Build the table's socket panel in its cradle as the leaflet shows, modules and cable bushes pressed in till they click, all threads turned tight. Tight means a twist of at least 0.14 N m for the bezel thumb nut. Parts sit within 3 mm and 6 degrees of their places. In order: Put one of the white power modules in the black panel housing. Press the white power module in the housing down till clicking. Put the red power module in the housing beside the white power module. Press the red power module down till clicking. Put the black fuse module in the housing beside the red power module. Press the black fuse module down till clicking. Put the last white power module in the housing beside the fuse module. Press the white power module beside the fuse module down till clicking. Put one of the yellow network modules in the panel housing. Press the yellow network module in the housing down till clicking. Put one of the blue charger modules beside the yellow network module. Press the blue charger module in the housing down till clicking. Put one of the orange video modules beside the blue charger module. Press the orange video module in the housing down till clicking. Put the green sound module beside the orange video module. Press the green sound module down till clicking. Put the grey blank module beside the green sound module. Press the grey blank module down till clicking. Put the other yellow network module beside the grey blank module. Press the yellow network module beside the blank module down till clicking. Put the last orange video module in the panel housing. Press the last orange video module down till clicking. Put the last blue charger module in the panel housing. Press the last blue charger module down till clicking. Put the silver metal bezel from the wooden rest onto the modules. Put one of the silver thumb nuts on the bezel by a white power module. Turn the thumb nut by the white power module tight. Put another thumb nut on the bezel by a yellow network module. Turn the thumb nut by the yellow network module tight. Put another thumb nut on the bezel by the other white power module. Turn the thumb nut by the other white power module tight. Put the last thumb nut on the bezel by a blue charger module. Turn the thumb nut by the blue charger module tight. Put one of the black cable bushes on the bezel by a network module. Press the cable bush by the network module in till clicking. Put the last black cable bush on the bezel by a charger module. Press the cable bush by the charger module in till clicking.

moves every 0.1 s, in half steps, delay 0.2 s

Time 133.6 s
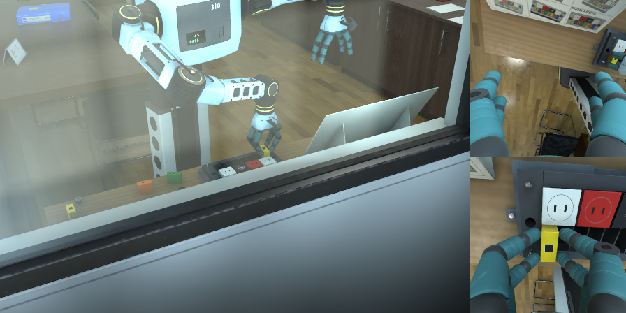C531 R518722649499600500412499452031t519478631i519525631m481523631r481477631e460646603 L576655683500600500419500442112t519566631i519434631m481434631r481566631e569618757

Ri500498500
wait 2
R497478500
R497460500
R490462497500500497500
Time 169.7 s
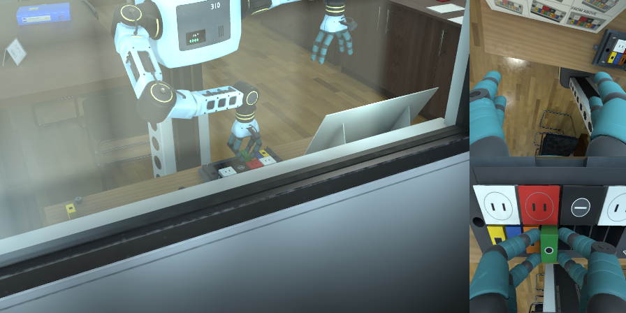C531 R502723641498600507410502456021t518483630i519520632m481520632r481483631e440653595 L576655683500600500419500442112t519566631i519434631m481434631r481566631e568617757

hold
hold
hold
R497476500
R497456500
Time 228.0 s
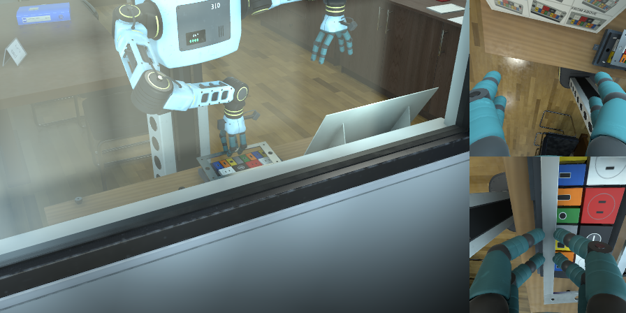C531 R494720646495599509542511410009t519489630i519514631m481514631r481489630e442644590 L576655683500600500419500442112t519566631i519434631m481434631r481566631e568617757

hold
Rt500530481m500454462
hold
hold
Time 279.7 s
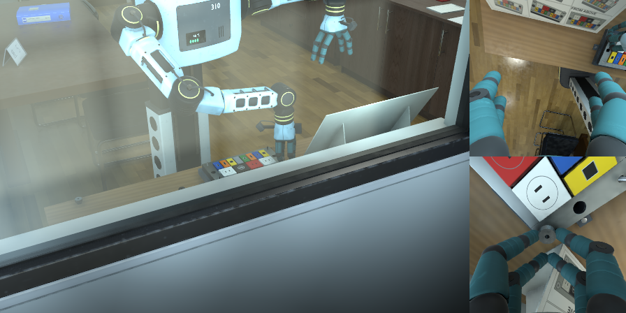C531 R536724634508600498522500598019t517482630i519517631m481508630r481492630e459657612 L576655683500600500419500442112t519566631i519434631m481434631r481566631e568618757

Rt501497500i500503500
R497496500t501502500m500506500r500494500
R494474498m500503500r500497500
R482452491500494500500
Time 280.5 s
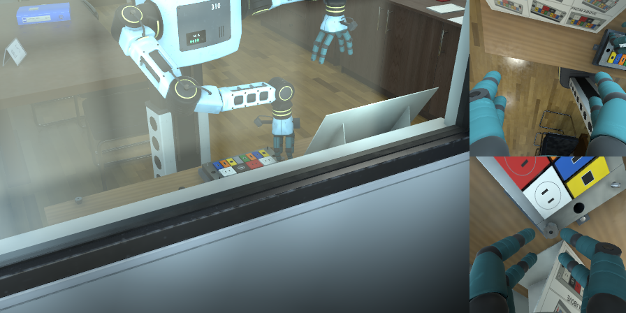C531 R528716631509600499509500600030t519477631i519523631m481523631r481477631e452656603 L576655683500600500419499442112t519566631i519434631m481434631r481566631e568618757

R347498431504426505500
R345500432505426504500
R345500432505426504500
R344500431506426502500
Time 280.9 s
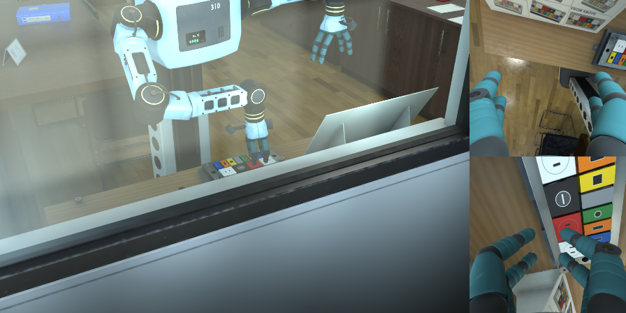C531 R505715620507600503471499596029t519477631i519523631m481523631r481477631e427652590 L575655683500600500419500442112t519566631i519434631m481434631r481566631e568618757

R345500429506426502500
R345500429507426500500
R345500429508426499500
R345500429508426499500
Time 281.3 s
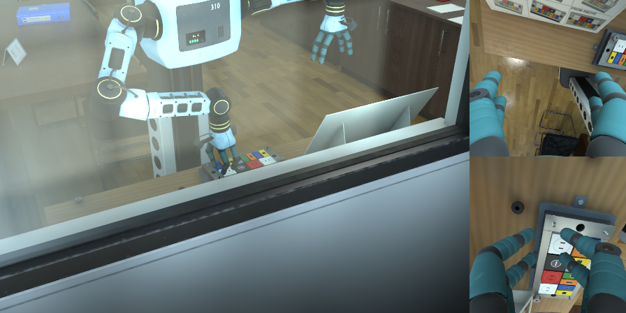C531 R478715608504600508432497574029t519477631i519523631m481523631r481477631e400642586 L576655683500600500419500442112t519566631i519434631m481434631r481566631e568618757

R347500431510426497500
R345500432508426496500
R348500432509426494500
R354506434509428494500
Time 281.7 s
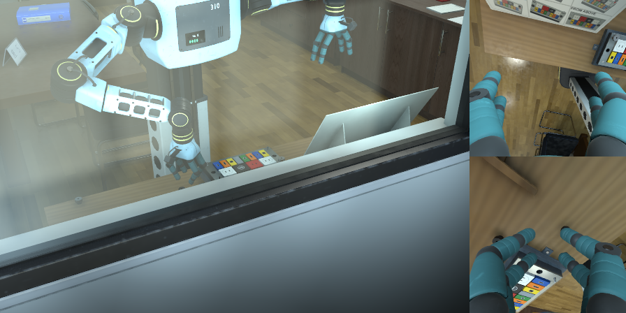C531 R451715596501599515407495536029t519477631i519523631m481523631r481477631e378630593 L575655683500600500419500442112t519566631i519434631m481434631r481566631e568618757

R385530447508436493500
R418558462508446493500
R456570482505464496500
R480564493501480498500
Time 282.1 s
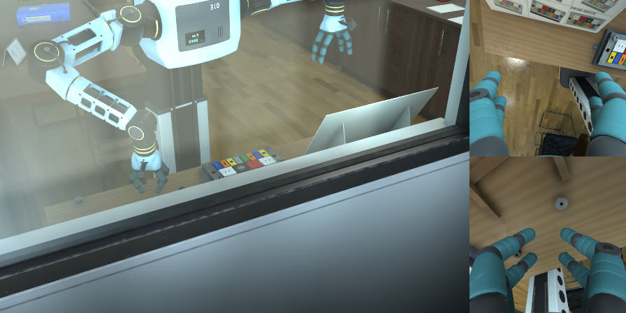C531 R428718585498598520400499495029t519477631i519523631m481523631r481477631e369624599 L575655683500600500419500442112t519566631i519434631m481434631r481566631e568618757

R494540501
R498518503
R500504503
hold
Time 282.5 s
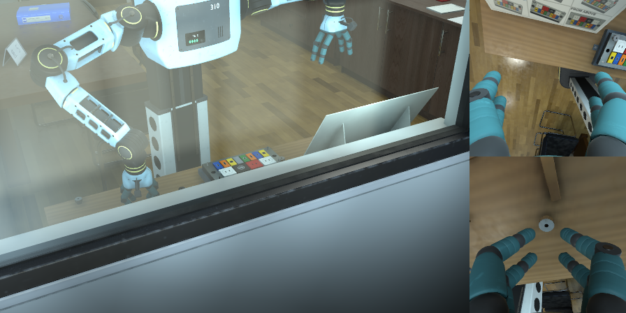C531 R424729583497598521402500483029t519477631i519523631m481523631r481477631e372627597 L575655683500600500419500442112t519566631i519434631m481434631r481566631e568618757

hold
hold
hold
hold
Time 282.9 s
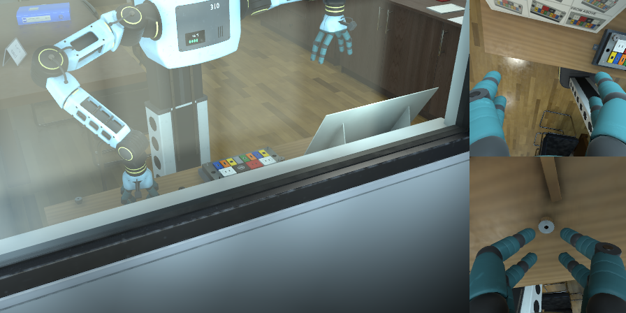C531 R424729583497598521402500483029t519477631i519523631m481523631r481477631e372627597 L575655683500600500419500442112t519566631i519434631m481434631r481566631e568618757

R502500501
hold
hold
R499500502
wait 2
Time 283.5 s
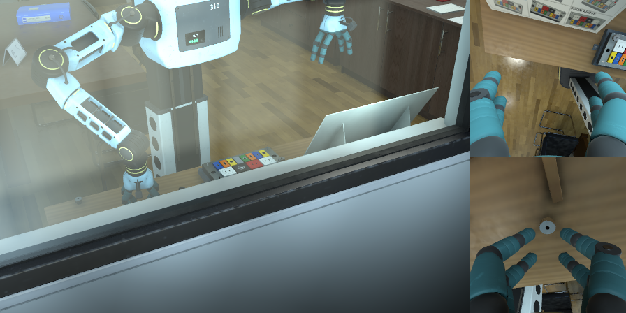C531 R424729583497598521402500483029t519477631i519523631m481523631r481477631e372627597 L575655683500600500419500442112t519566631i519434631m481434631r481566631e568618757

R499508502
R499518502
R499522502
R499518502
R500512503
R499508502
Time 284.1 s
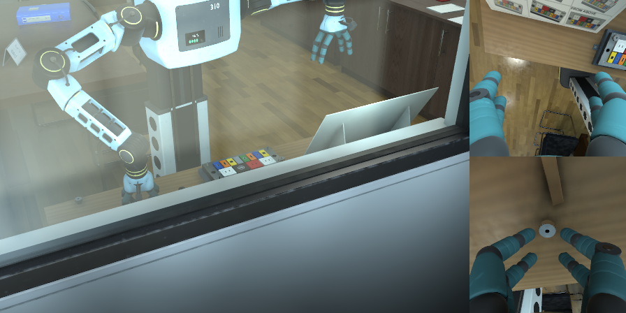C531 R424732583497598521402500483029t519477631i519523631m481523631r481477631e373629597 L575655683500600500419500442112t519566631i519434631m481434631r481566631e568618757

hold
hold
hold
Rt500505500i500494500m500495500r500505500
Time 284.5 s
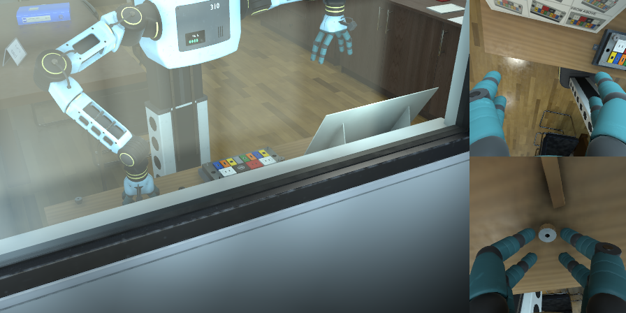C531 R424733583497598521402500483029t519477631i519523631m481523631r481477631e374629596 L575655683500600500419500442112t519566631i519434631m481434631r481566631e568618757

Rt500501500i500498500m500498500r500502500
Rt500504499i500492498m500492498r500508498
Rt500504500i500495500m500496500r500504500
hold
Rt500503501i500497501m500498501r500502501
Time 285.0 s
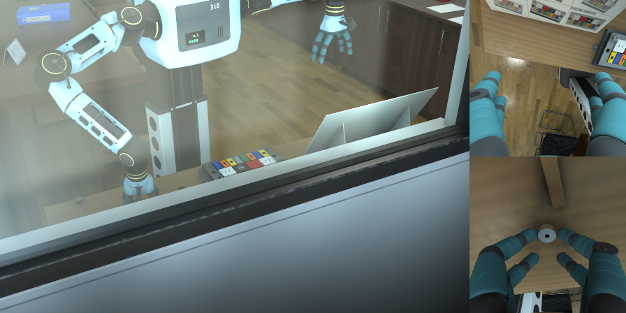C531 R424733583497598521402500483021t519481630i519518630m481518630r481482630e373629596 L575655683500600500419500442112t519566631i519434631m481434631r481566631e568618757

Rt500498501i500502501m500497501r500503501
Rt500501500i500497500m500499500r500501500
Rt500506497i500491496m500493497r500507497
Rt500512495i500483493m500487494r500513494
R500496503t500512496i500482493m500485494r500515494
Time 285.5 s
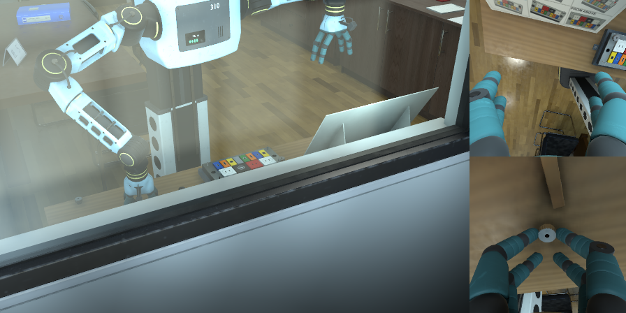C531 R424733583497598521402500483018t519482631i519517632m481515631r481485631e373629596 L575655683500600500419500442112t519566631i519434631m481434631r481566631e568618757

R508478509500498500500m500490496r500510496
R519458517498492499500
R548450539497472498500
R578456562495450494500i500483493
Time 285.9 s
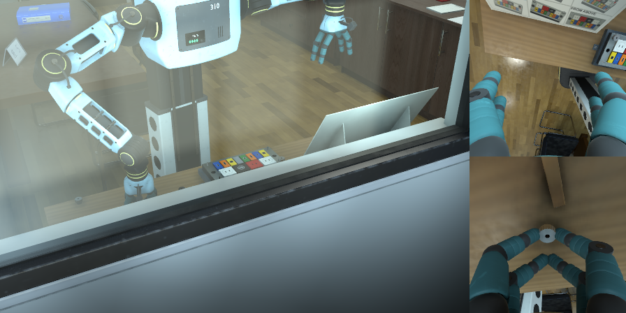C531 R426730584497598520402500481014t519484631i519515631m481506628r481494628e373628597 L575655683500600500419500442112t519566631i519434631m481434631r481566631e568618757

R605468583493432492500e549526469
R619478594493422492500
R626484599492418494500
R626486599494418495500
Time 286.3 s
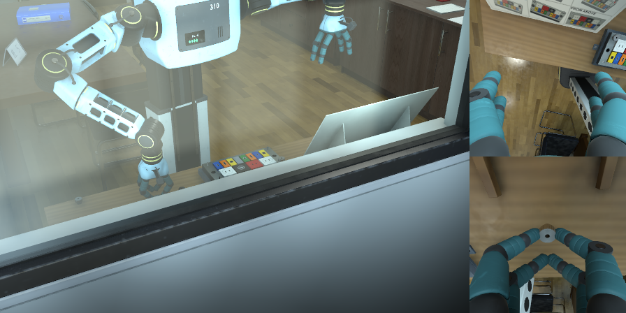C531 R439724595494599515412502453014t519484631i519515631m481506628r481494628e379632593 L575655683500600500419500442112t519566631i519434631m481434631r481566631e569617757

R626486602495418496500
R626486602495418496500
R627486600496416499500
R626488602496416499500
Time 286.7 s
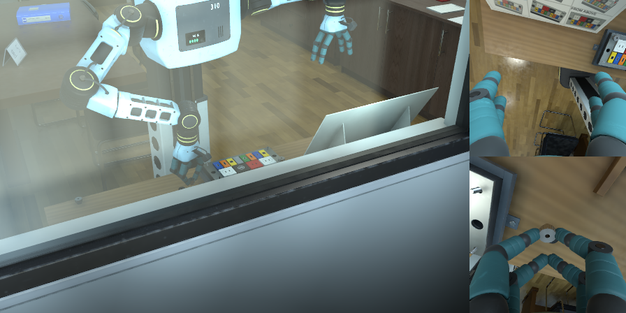C531 R462722612490599508446501416014t519485631i519515631m481506628r481494628e402643586 L575655683500600500419500442112t519566631i519434631m481434631r481566631e568617757

R626486602496416502500
R628486603498418503500
R626486602498418506500
R625486600498418506500
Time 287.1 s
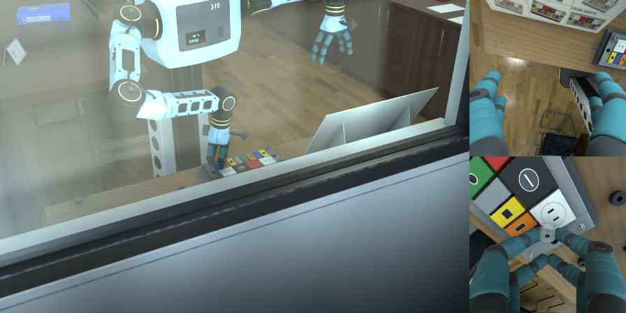C531 R485720629487599499496498400014t519485631i519515631m481506628r481494628e434650590 L576655683500600500419500442112t519566631i519434631m481434631r481566631e568617757

R620488597500420507500
R610492589500428507500
R585500570501444506500
R558508549500464503500
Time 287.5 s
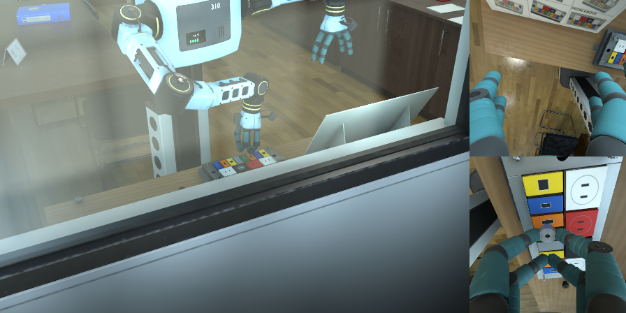C531 R507718646484598491544499410014t519485631i519515631m481506628r481494628e461648606 L576655683500600500419500442112t519566631i519434631m481434631r481566631e568617757

R531508526502482501500
hold
hold
hold
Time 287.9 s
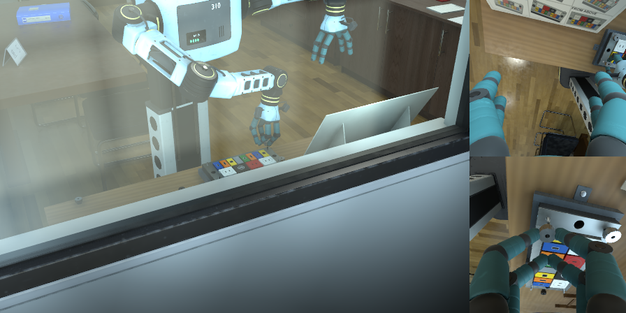C531 R518719655483598487562501422014t519485631i519515631m481506628r481494628e469647615 L576655683500600500419500442112t519566631i519434631m481434631r481566631e569617757

hold
hold
hold
R496500499
hold
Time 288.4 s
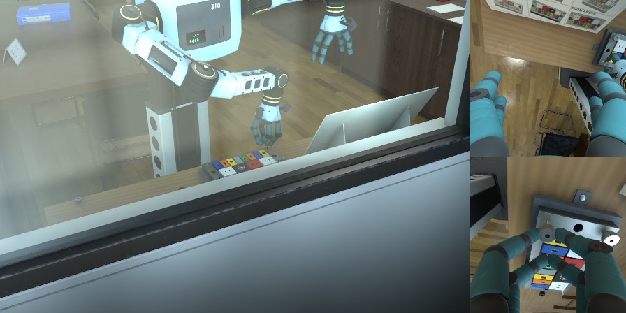C531 R518719655483598487562501422014t519485631i519515631m481506628r481494628e469647615 L576655683500600500419500442112t519566631i519434631m481434631r481566631e568617757

hold
R497500500500498500500
hold
hold
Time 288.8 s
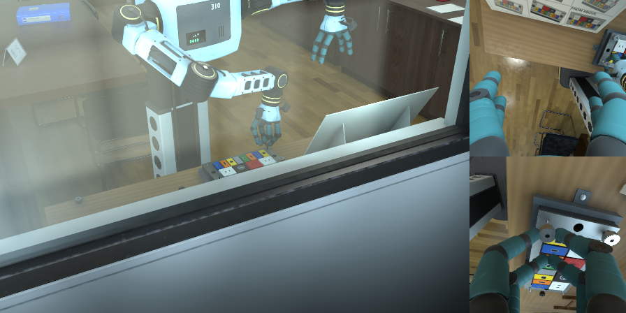C531 R518719654483598487563501422014t519485631i519515631m481506628r481494628e469647615 L576655683500600500419500442112t519566631i519434631m481434631r481566631e569617757

hold
R497500500500500497500
R497502500498500496500
R497506500
R497508500
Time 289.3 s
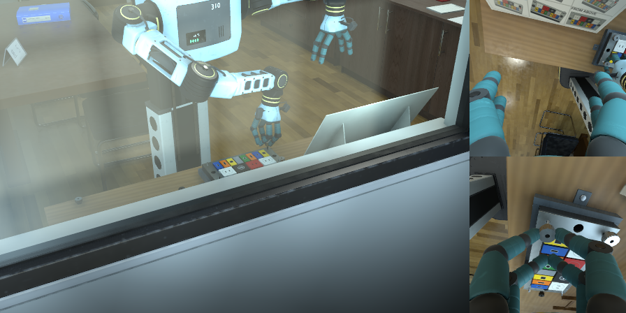C531 R518720654484598487563500422014t519485631i519515631m481506628r481494628e469647614 L576655683500600500419500442112t519566631i519434631m481434631r481566631e568617757

R497508500
R497508500
hold
hold
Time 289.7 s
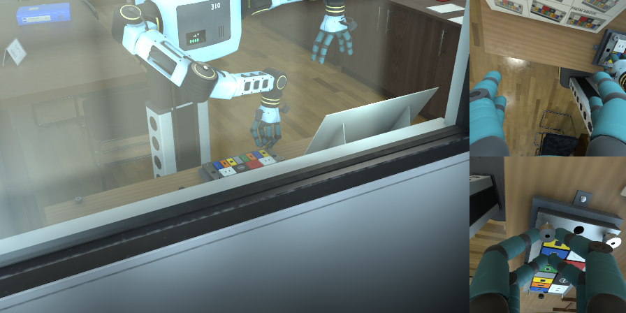C531 R518721654485598486563499422014t519485631i519515631m481506628r481494628e469648615 L576655683500600500419500442112t519566631i519434631m481434631r481566631e568617757

hold
R497502500
R497506500
R497506500
R497506500501508498500
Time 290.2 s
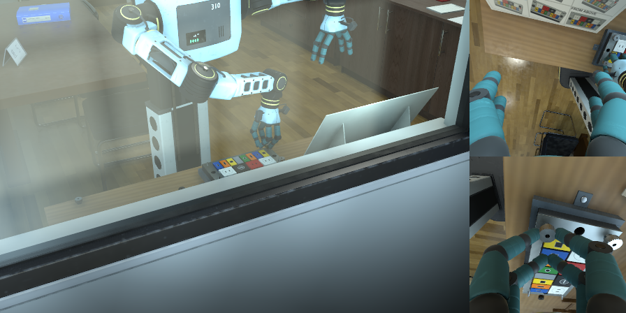C531 R518722654485598486563499422014t519485631i519515631m481506628r481494628e469648615 L576655683500600500419500442112t519566631i519434631m481434631r481566631e568617757

R494502505501546498500
R491502511500588500500
R493502515500618500500
R494502518500630500500e477536507
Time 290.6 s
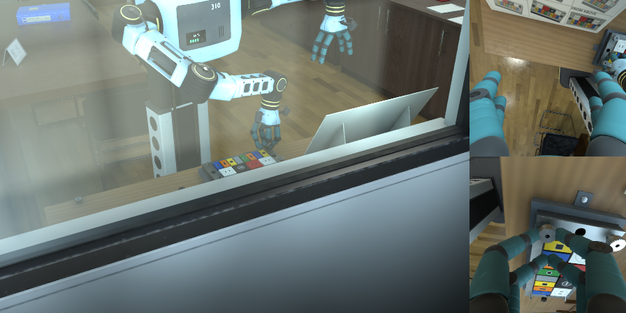C531 R517723655483598489551499414014t519485631i519515631m481506628r481494628e468650615 L576655683500600500419500442112t519566631i519434631m481434631r481566631e568617757

R497502518500634500500e472538504
R499502517499634502500e470538503
R505502516499634502500e470534500
R507502513500632500500e466534499
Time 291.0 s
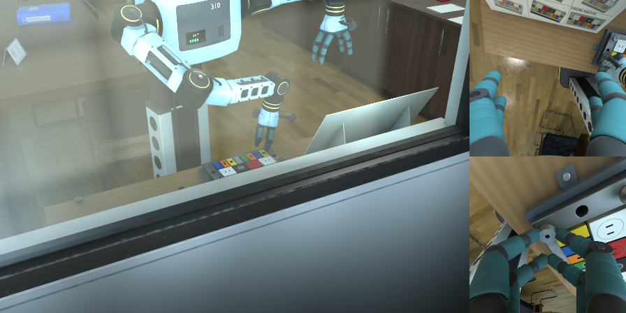C531 R517723658481598504475499403014t519485631i519515631m481506628r481494628e463656616 L576655683500600500419500442112t519566631i519434631m481434631r481566631e568617757

R509502512500632500500e462536501
R511502509500632500500
R514502505500634500500
R513502503500634500500
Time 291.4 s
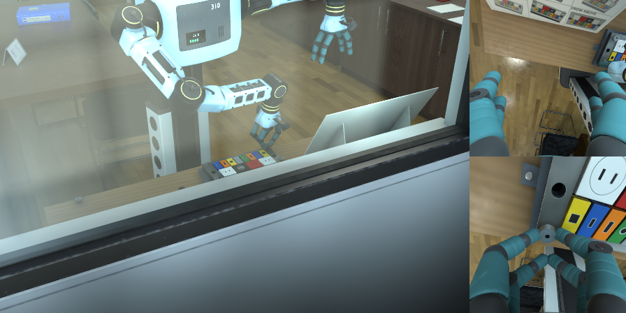C531 R519723661491598518408499461014t519484631i519515631m481506628r481494628e457662616 L576655683500600500419500442112t519566631i519434631m481434631r481566631e568617757

R514502498500634500500
R514502495500634500500e462538524
R512502491500634500500e463538532
R510502490500634500500e469534534
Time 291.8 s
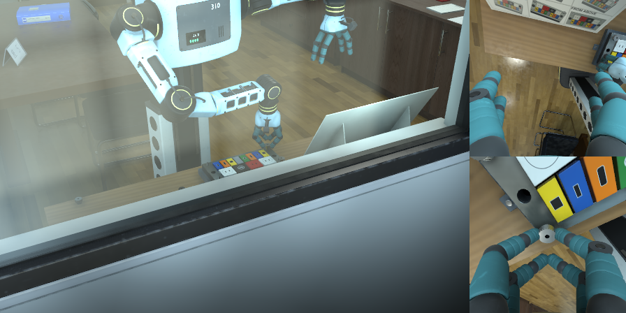C531 R522723661505598519405499530014t518484631i519515631m481506628r481494628e450668617 L576655683500600500419500442112t519566631i519434631m481434631r481566631e569617757

R507502488500634500500e484514511
R504502485500626500500e501494488
R500502490498588499500e508488483
Re507492490
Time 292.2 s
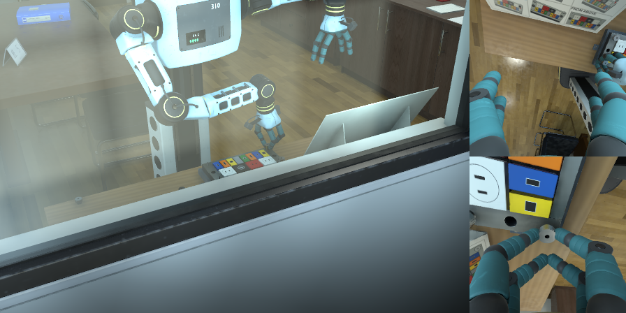C531 R525723659517598510457498590014t518484631i519515631m481506628r481494628e447671620 L576655683500600500419500442112t519566631i519434631m481434631r481566631e569617757

R497502498500514500500
hold
hold
Rt500507498i500487495m500495498r500505498
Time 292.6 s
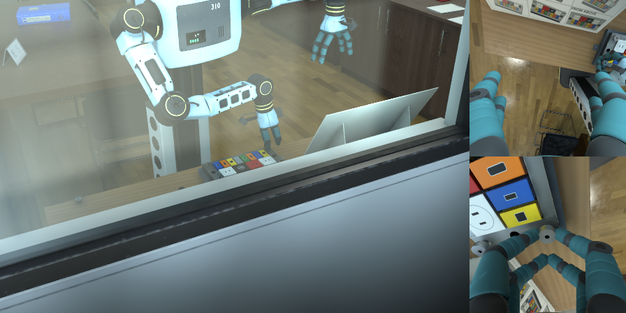C531 R525723658519598504484499599014t518484631i519515631m481506628r481494628e447670619 L576655683500600500419500442112t519566631i519434631m481434631r481566631e569617757

Rt500503499i500495498m500498499r500502499
Rt500499500i500501500m500501500r500499500
Rt500497500i500503500m500503500r500497500
Rt500495500i500505500m500505500r500495500
Rt500494500i500505500m500510502r500490502
R499498502t500497500m500510503r500490503
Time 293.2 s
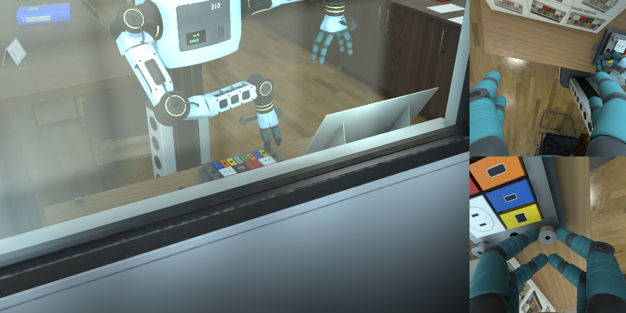C531 R525723658519598504484499599020t518481631i519518631m481509628r481491628e447670619 L576655683500600500419500442112t519566631i519434631m481434631r481566631e569618757

Ri500502500m500509503r500491503
Rt500501500m500506502
R499496502496492512500r500496501
R500496503491478521500
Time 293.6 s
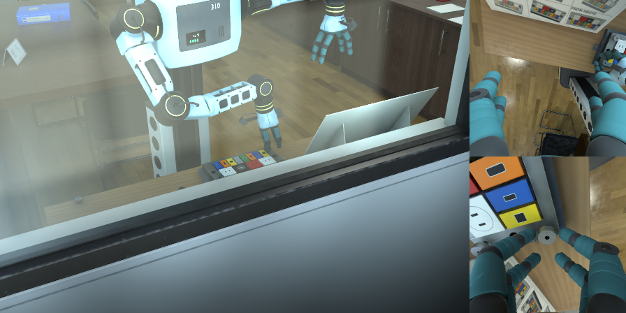C531 R525723658519598504484499599027t518478631i519522631m481519631r481481631e447670619 L576655683500600500419500442112t519566631i519434631m481434631r481566631e569618757

R498494509491440518500
R493496515496400509500m500501500
R487496517499374504500
R482498514500364500500
